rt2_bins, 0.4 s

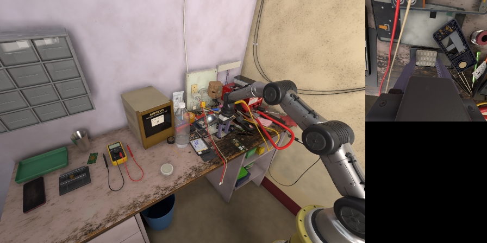R 572 -120 14, 0 2 -100, 6 -100 -2, 46. Camera 74 456 660, 68 -41 -61, -52 -86 0

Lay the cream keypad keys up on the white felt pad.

0 128 128 149 146 129 128 116
